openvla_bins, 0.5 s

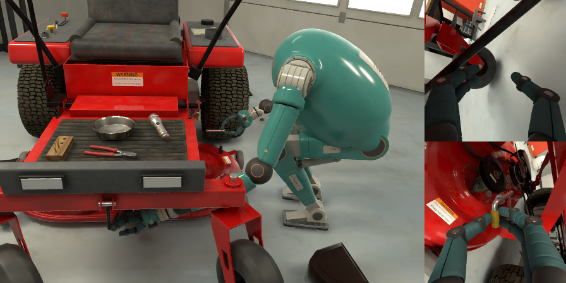R 62 -57 1885, -87 49 10, -50 -86 -7, 8, tips 0 -13 145, 12 12 146, -12 12 146. L -326 307 1327, -93 36 -7, 15 55 82, 55, tips 0 37 145, 12 -35 147, -12 -36 147. Base. Camera 1086, 5 -89 -46

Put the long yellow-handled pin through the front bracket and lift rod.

128 128 128 128 128 128 0 128 146 118 128 112 120 128 112 120 127 120 131 126 131 133 114 128 128 128 128 126 128 128 128 128 128 128 128
